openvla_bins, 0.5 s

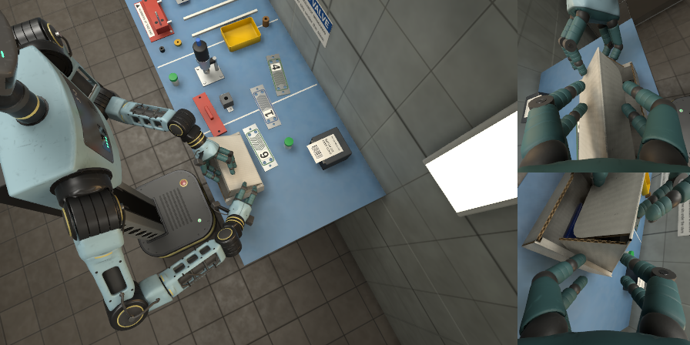R -45 71 1089, 20 -60 78, 41 -67 -62, 45, tips 19 -32 131, 19 29 131, -19 33 131, -19 -33 131. L -116 -2 1077, 56 68 48, -83 39 41, 50, tips 19 33 131, 19 -33 131, -19 -33 131, -19 35 131. Base. Camera 1180, 0 -28 -96

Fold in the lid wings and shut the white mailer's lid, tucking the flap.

128 128 124 128 128 128 142 128 126 127 128 129 128 128 128 128 128 128 128 115 137 139 123 117 131 114 128 128 128 128 128 128 128 128 128 128 125 129 128 128 128
